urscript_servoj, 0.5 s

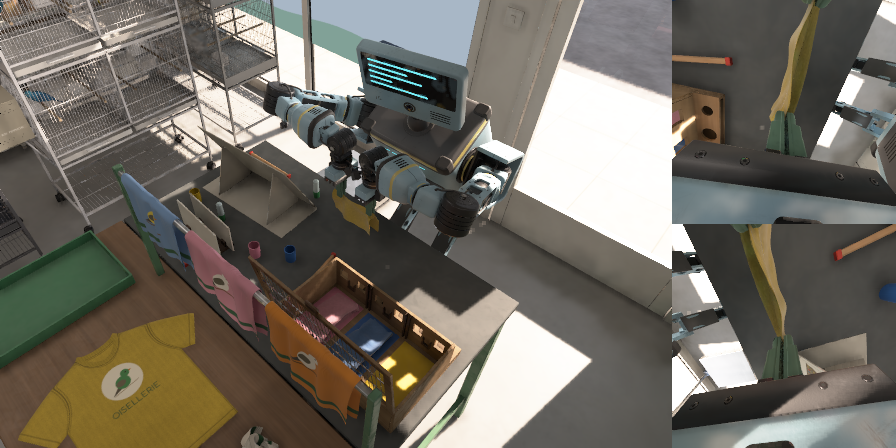R joints 143 38 -94 132 108 -85 4, 354 -125 149, 0 0 -100, 100 -2 0, 2. L joints 139 15 -90 118 107 -86 11, 354 5 150, 0 0 -100, -100 1 0, 2. Torso joints 339. Base. Camera 1248 694 1242, -51 -48 -72, -69 73 0
servoj([2.4978, 0.6653, -1.6457, 2.2993, 1.8921, -1.4908, 0.0630]) # right
rq_move(250) # right
servoj([2.4325, 0.2684, -1.5728, 2.0583, 1.8659, -1.5028, 0.1959]) # left
rq_move(250) # left
set_torso([0.339])
set_base([0.000, 0.000, 0.0000])

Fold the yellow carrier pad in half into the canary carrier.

servoj([2.5561, 0.5983, -1.5637, 2.1990, 1.9882, -1.5556, 0.0300]) # right
rq_move(255) # right
servoj([2.4906, 0.3311, -1.4954, 2.0372, 1.9675, -1.5879, 0.1641]) # left
rq_move(255) # left
